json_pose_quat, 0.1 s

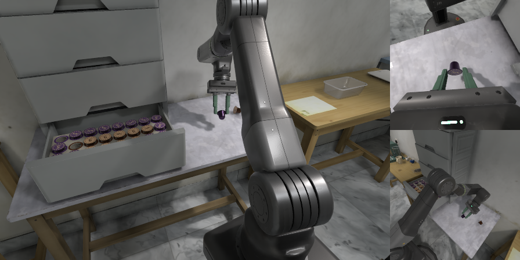R 548 -166 76, -48 26 -84, 37 93 8, 36. Base. Camera -117 287 536, 74 -37 -57, -45 -89 -1
{"arm": {"position": [0.548, -0.166, 0.076], "rotation": [0.270, -0.171, -0.943, -0.091], "gripper": 0.036}, "base": [0.000, 0.000, 0.000]}

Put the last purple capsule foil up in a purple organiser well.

{"arm": {"position": [0.533, -0.124, 0.116], "rotation": [0.191, -0.121, -0.966, -0.123], "gripper": 0.035}}
